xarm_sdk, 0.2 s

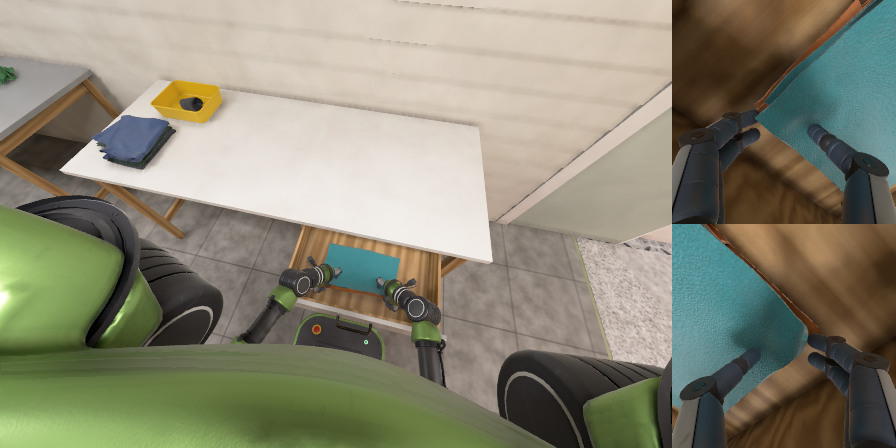R 307 -127 705, 12 12 -99, -68 -72 -17, 52, tips 0 -35 146, 12 34 147, -12 34 147. L 307 95 706, 12 -12 -99, 69 -70 17, 52, tips 0 35 146, 12 -34 147, -12 -34 147. Base. Camera 94 15 1583, 47 11 -88, 22 -97 0
right.set_servo_cartesian([307.1, -127.2, 704.7, -170.3, -0.3, -43.4])
right.set_gripper_position(348)
right.move_thumb(0.0, -34.9, 145.8)
right.move_index(11.5, 33.9, 146.6)
right.move_middle(-11.5, 33.9, 146.7)
left.set_servo_cartesian([307.1, 94.8, 705.6, 170.4, 0.0, 44.7])
left.set_gripper_position(348)
left.move_thumb(0.0, 34.9, 145.5)
left.move_index(11.5, -34.0, 146.7)
left.move_middle(-11.5, -33.8, 147.1)
base.move(0.0, 0.0, 0.0)

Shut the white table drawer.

right.set_servo_cartesian([304.0, -131.0, 704.6, -170.4, -0.3, -43.4])
right.set_gripper_position(352)
right.move_thumb(0.0, -34.9, 145.7)
right.move_index(11.5, 34.3, 146.7)
right.move_middle(-11.5, 34.3, 146.8)
left.set_servo_cartesian([304.3, 98.3, 705.5, 170.4, 0.0, 44.7])
left.set_gripper_position(351)
left.move_thumb(0.0, 35.2, 145.5)
left.move_index(11.5, -34.1, 146.6)
left.move_middle(-11.5, -33.9, 147.0)
base.move(0.2, -0.1, 0.0)
